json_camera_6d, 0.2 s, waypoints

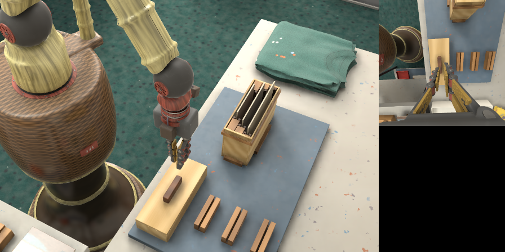R -28 77 1114, 2 63 78, 89 34 -30, 10. Camera 1116, 0 -64 -77
{"arm": {"position": [-0.028, 0.077, 1.114], "rotation": [0.453, -0.696, 0.558, 0.892, 0.343, -0.296], "gripper": 0.010}}

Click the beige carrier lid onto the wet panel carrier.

{"arm": {"position": [-0.043, 0.116, 1.138], "rotation": [0.452, -0.689, 0.566, 0.892, 0.345, -0.293], "gripper": 0.010}}
